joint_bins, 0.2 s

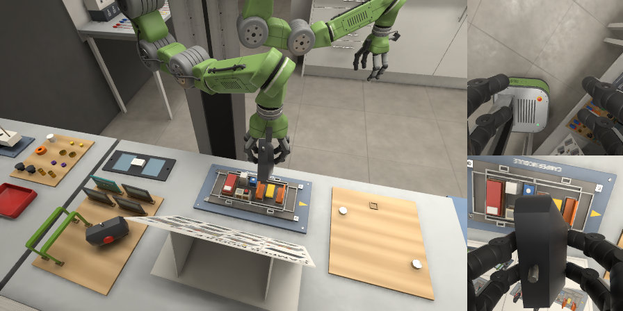R joints -31 7 72 34 114 154 73, 497 50 244, -1 -1 -100, 31 95 -2, 37, tips 18 -27 146, 18 26 146, -18 25 146, -18 -27 146. L joints 80 -22 85 51 119 149 -139, 150 590 199, 0 0 -100, 100 5 0, 69, tips 18 43 147, 18 -42 146, -18 -42 147, -18 42 146. Torso joints 828. Base. Camera 943 -117 776, -66 11 -74, 24 97 -6

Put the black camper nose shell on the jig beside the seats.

118 167 99 108 147 106 175 44 128 128 128 128 128 128 128 128 128 128 128 128 128 128 130 127 127 129 127 141 128 128 128 128 128 128 128 128 128 128 128 128 126 128 128 128
